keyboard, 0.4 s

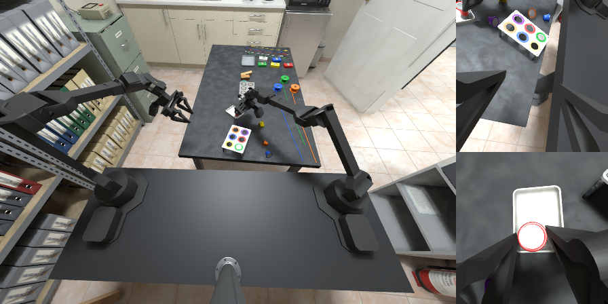R 60 647 708, -39 87 31, 57 -3 82, 36. L -173 485 493, 65 75 -15, -3 -17 -98, 66. Camera 692, 0 84 54, 100 0 0

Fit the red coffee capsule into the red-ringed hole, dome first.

R> d5 r51 s29 q2 x4
